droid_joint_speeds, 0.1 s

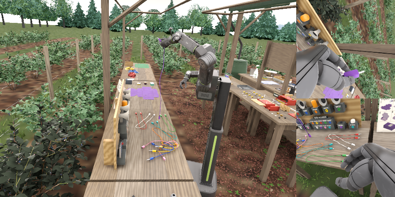R joints 103 118 -113 114 132 -71 -14, 268 -378 1105, -36 67 -65, 93 33 -17, 21, tips 12 23 105, 18 56 105, 3 57 105, -10 57 102, -23 58 92. L joints 4 136 40 98 136 -45 147, 464 167 1635, 60 -79 11, -57 -33 75, 3, tips 13 -28 104, 13 -48 105, 5 -38 52, -8 -37 47, -18 -35 43. Torso joints 852. Base. Camera 108 1770 1739, 24 -90 -35, -96 -28 5

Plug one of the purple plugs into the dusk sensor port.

[0.01, 0.01, 0.01, 0.01, 0.00, -0.01, 0.01, 0.74, 0.000, 0.000, 0.000, 0.000, 0.000, 0.000, 0.000, 0.000, 0.000, 0.000, 0.000, 0.000, 0.000, 0.000, 0.000, 0.00, 0.00, 0.00, -0.01, 0.00, -0.01, 0.00, 1.00, 0.000, 0.000, 0.000, 0.000, 0.000, 0.000, 0.000, 0.000, 0.000, 0.000, 0.000, 0.000, 0.000, 0.000, 0.000, -0.090, 0.000, 0.000, 0.00]
